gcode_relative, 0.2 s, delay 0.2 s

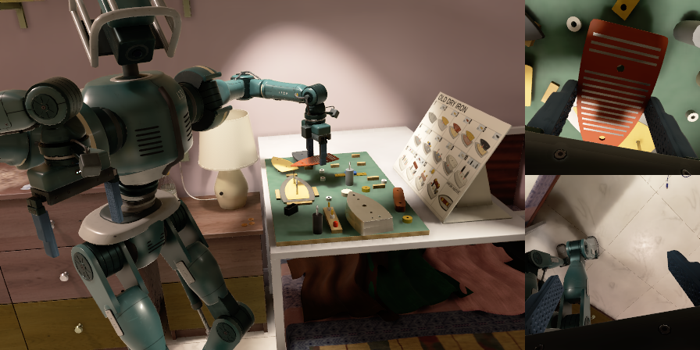R 307 -370 275, 0 0 -100, 0 -100 0, 110. L 266 497 100, 1 1 -100, 84 -55 0, 71. Base. Camera 901 -714 603, -53 76 -38, 83 56 -6

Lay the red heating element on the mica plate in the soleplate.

T2 G91 G1 X-6.3 Y-37.4 Z-1.0 A0.1 B0.3 C-6.7 S67.0
